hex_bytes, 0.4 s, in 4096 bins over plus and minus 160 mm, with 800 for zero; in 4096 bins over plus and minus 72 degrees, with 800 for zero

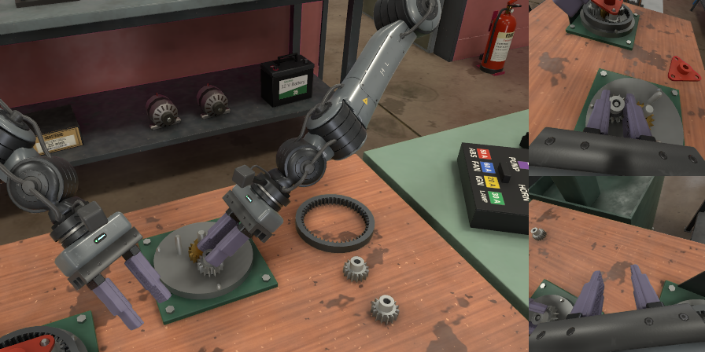R -156 529 420, 62 67 -41, -55 0 -83, 42. L -87 586 576, -70 59 -39, -49 0 87, 23. Base. Camera 658, 0 60 80, 100 0 0

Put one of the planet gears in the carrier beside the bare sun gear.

8008008008008008008E2789800859800800800996800800800
